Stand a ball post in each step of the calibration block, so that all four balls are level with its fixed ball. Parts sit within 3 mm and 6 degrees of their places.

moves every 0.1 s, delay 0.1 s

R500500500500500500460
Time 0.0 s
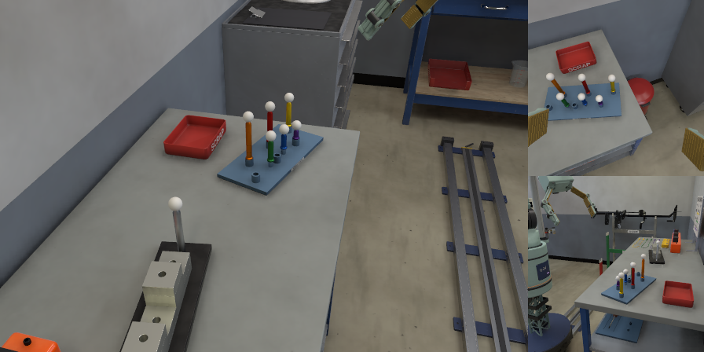C536 R569583502453583530567511573176e671431419

R497503502500499500460
R492507505499498499460
R485513510499497499460
R479518514499495499460
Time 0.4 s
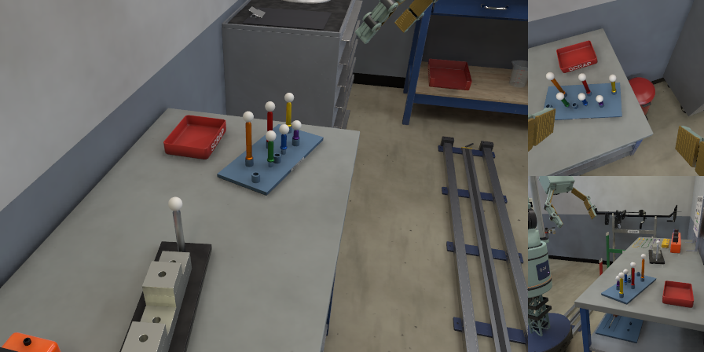C536 R566585504453584528565512575149e667431423

R476521516499492499460
R474521517500491500460
R476520516500490501460
R476519515501490502460
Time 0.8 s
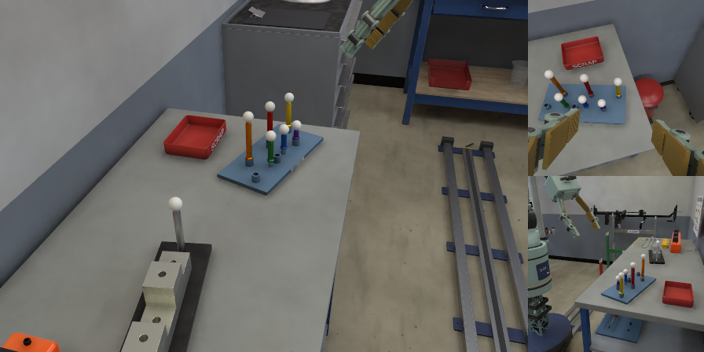C536 R556595510451585521556511582091e654436437

R477518515502491503460
R478516514503491504465
R479517514504491504500
R478518515504492504500
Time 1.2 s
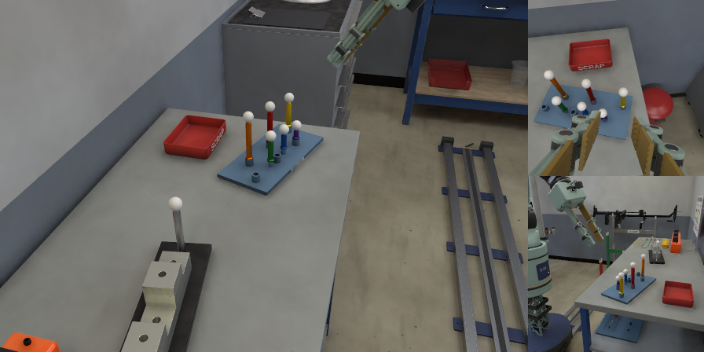C536 R547603516446583517544510589042e644441449

R476519515505492504500
R476520516506492505500
R476522515507492504500
R476522515507493504500
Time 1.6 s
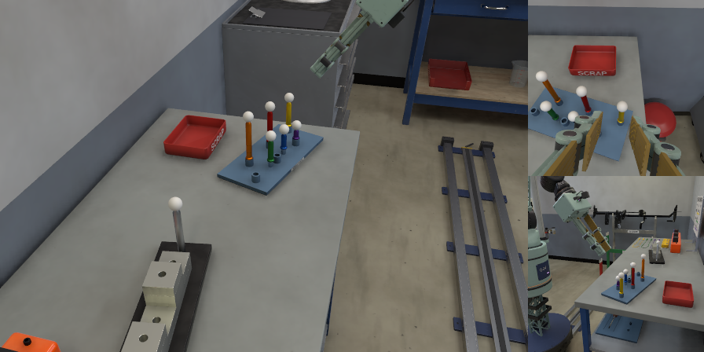C536 R538612522441579516533506594042e634448460

R479520512506495503500
R485516508505497502500
R492509504
hold
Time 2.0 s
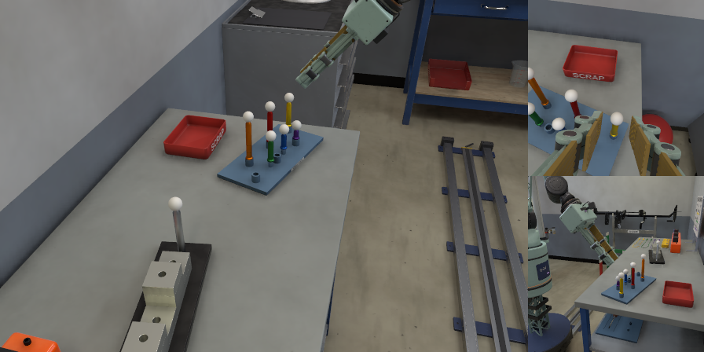C536 R531619526439577517527500596042e627453466

R499500500
hold
hold
R498503501
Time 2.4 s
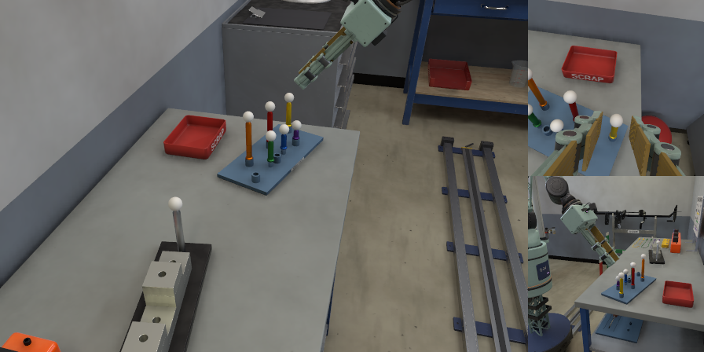C536 R531619526438577518528500596042e626453467

R494509502
R488518504
R484524506
R483524506
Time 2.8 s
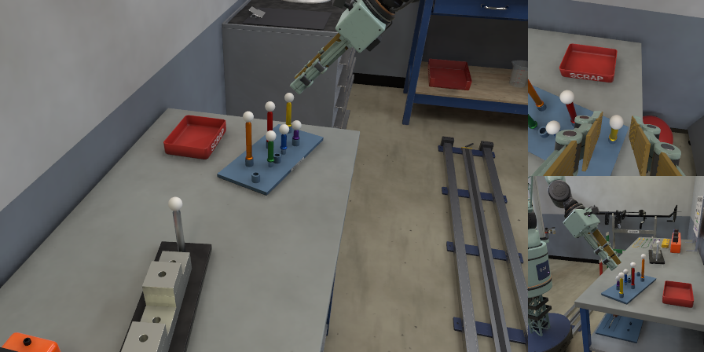C536 R527625528438577518528500596042e621458471

R485522505
R488517503
R490513503
R494509501
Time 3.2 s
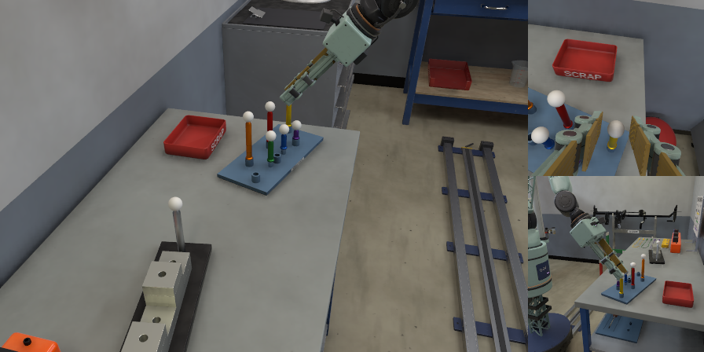C536 R521633529438577518528500596042e614464476

hold
hold
hold
R500500501500500500460
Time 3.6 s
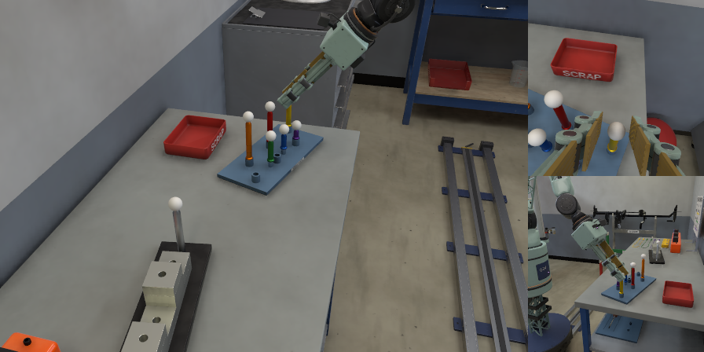C536 R521634529438576518528500596042e613465476

R500500500500500500460
R500500500500500500460
R500500500500500500460
hold
R500500500
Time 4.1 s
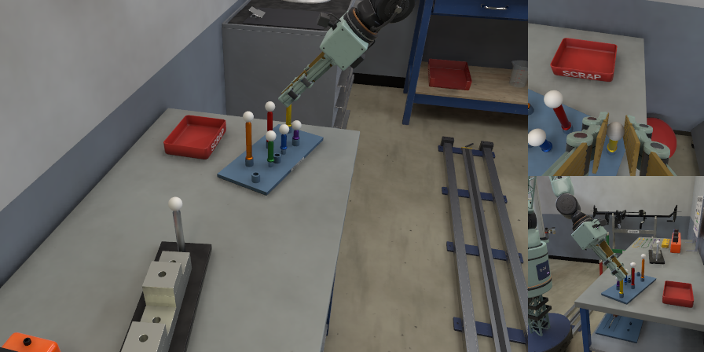C536 R521634530438577518528500596023e613465476

hold
hold
R500493500
R500484500
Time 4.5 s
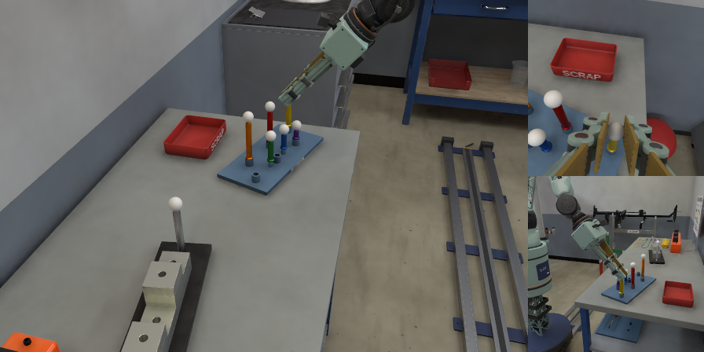C536 R520633530438576518528500596022e613464476

R500473500500499500500
R500466499500497500500
R499459496500496500500
R498452493500494500500
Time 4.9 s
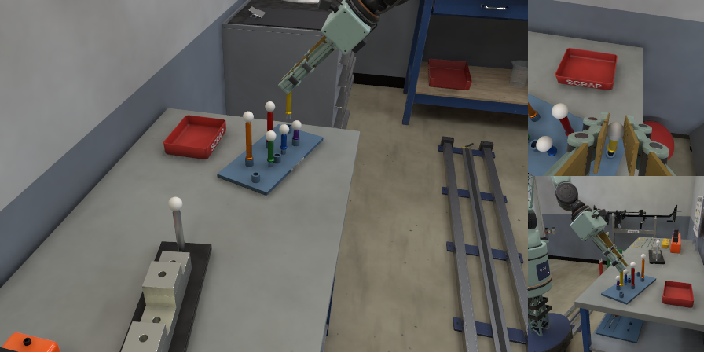C536 R521620529437576516525500597022e620457469

R495450486499493500500
R492452478499491500500
R488460466499490500500
R485471456499490500500
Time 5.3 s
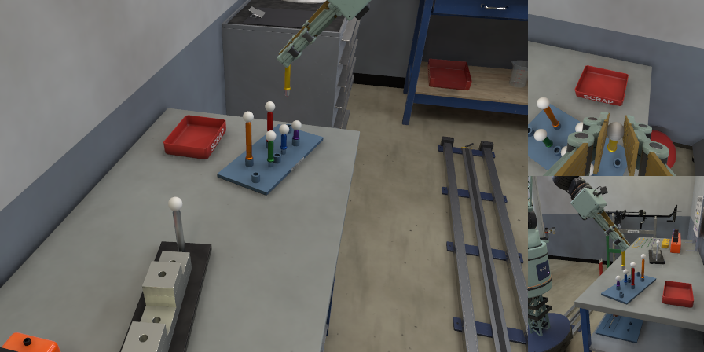C536 R517601520437577509514500599022e629449458

R483485449499489501500
R482495446499488501500
R482502445499487501500
R481504445498487500500
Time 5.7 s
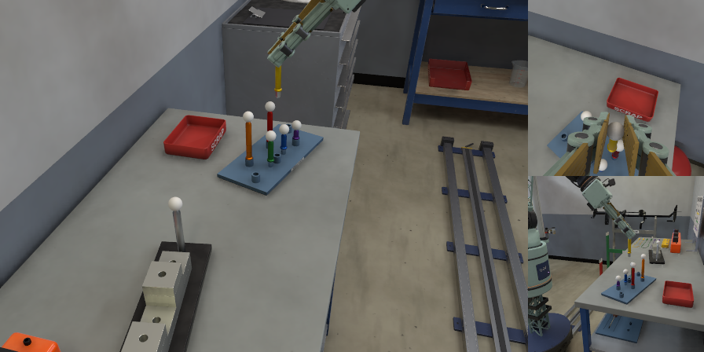C536 R510597499436577500499499600022e629446450

R481504445498487500500
R482504444498486500500
R482504444499486501500
R482503444498486501500
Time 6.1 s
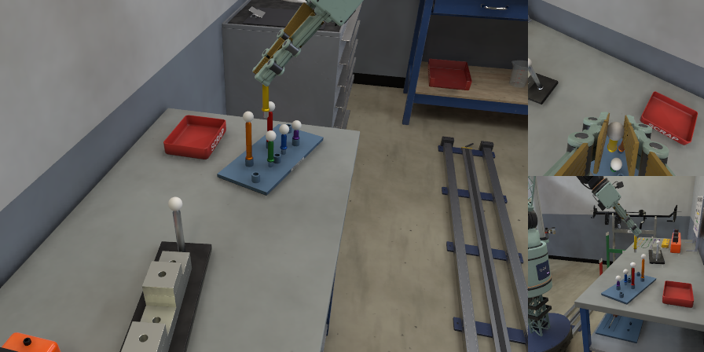C536 R503598477437577489481499598022e624447444

R481503445498486500500
R481504445498486500500
R482504445499486501500
R482503444499486501500
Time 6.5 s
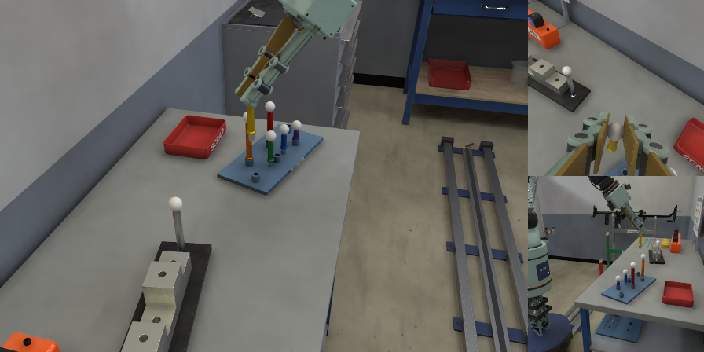C536 R496600457441578478466500594022e619448440

R482503444498486501500
R481504444498487500500
R482504445498487501500
R482503445498488501500
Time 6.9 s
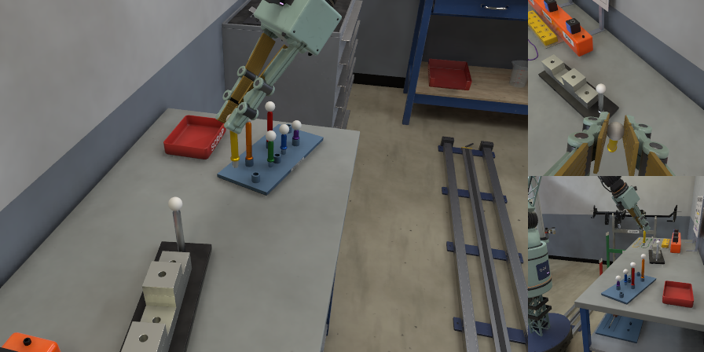C536 R487601432446578467448500585022e610451433

R481503445498489501500
R481504444498489500500
R480505445499489501500
R479506447499490501500
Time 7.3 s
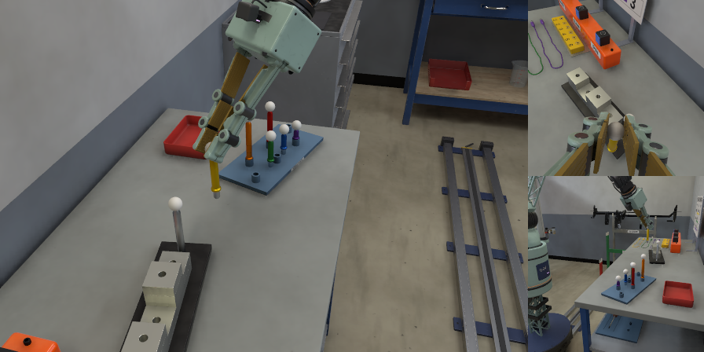C536 R480602413452578460437501577022e604453427

R477510455498492501500
R475512467498494501500
R473517483498495502500
R473522494498496501500
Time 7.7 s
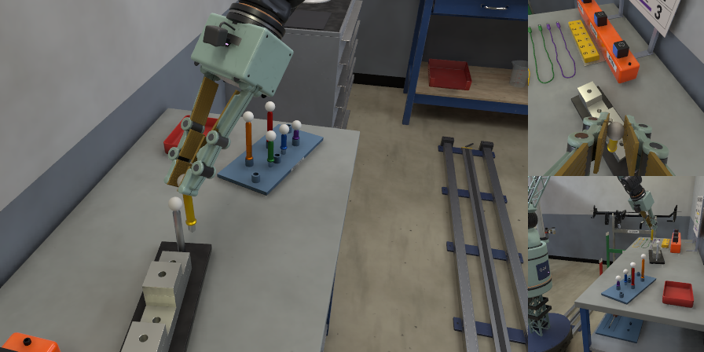C536 R469607396457578454428501570022e591461421

R477522501
R483518502
R491509501500501502500
R497504501
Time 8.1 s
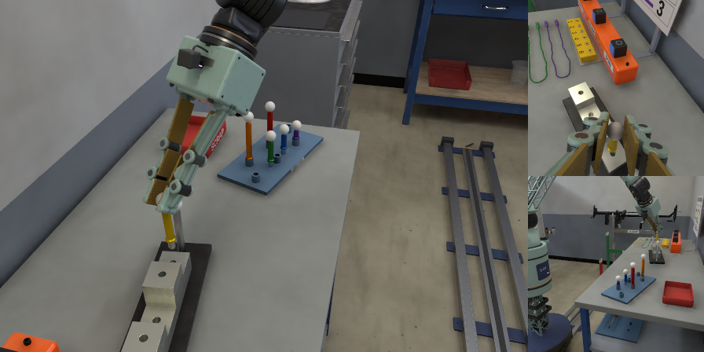C536 R462614396458577452427503568022e583467423

hold
hold
R500509500
R500516501
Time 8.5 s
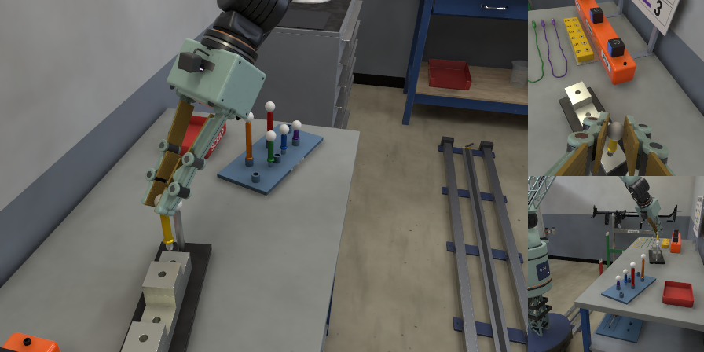C536 R462615397457577453427501568022e582468423

R499520501
R500518501
R500515500
R500514500
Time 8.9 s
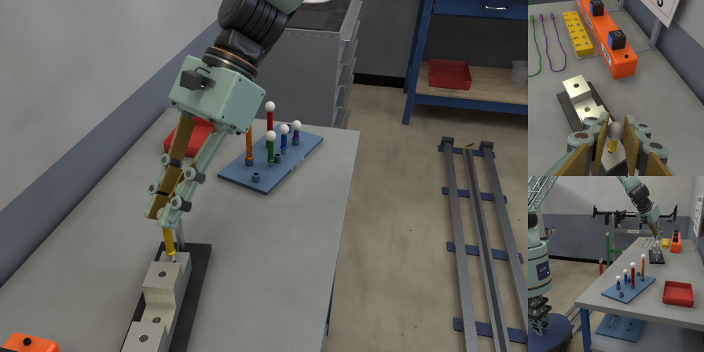C536 R462623397457577452427502568022e578472424

R500512500
R500512500
R500507500
hold
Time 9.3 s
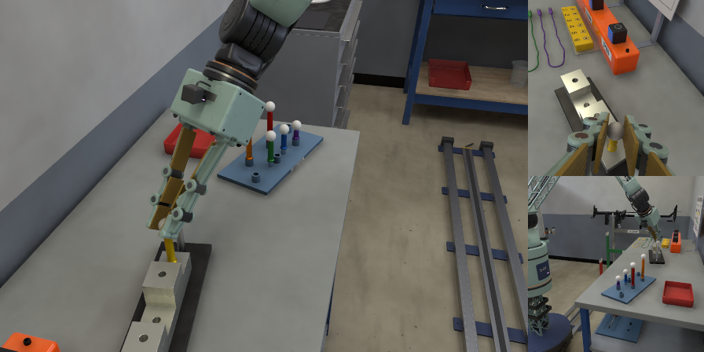C536 R462627397457577453427502568022e576474424

hold
R500500500500500500520
hold
hold
